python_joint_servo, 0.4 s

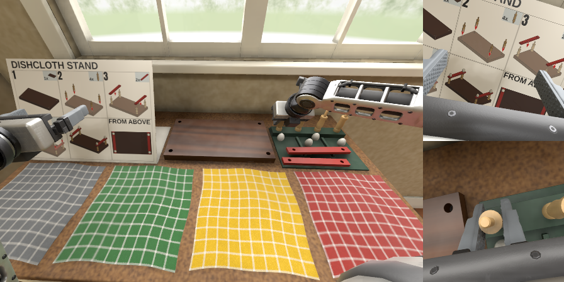R joints 87 75 -97 105 55 -60 62, 515 -419 52, 54 -20 -82, -35 -94 0, 20. L joints 19 10 0 136 15 -76 3, 507 202 217, 96 -17 -21, -18 -98 0, 110. Torso joints 307. Base. Head -18 42. Camera 119 -26 407, 71 -23 -67, -31 -95 0
right.servo_j([1.511, 1.302, -1.693, 1.829, 0.967, -1.052, 1.081])
right.gripper.move(0.020)
left.servo_j([0.339, 0.169, -0.008, 2.367, 0.262, -1.322, 0.047])
left.gripper.move(0.110)
torso.move(0.307)
base.move(0.000, 0.000, 0.000)
head.move(-0.315, 0.734)

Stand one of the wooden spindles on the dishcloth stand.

right.servo_j([1.563, 1.306, -1.726, 1.835, 0.988, -1.063, 1.072])
right.gripper.move(0.000)
left.servo_j([0.335, 0.169, -0.009, 2.367, 0.261, -1.319, 0.046])
torso.move(0.308)
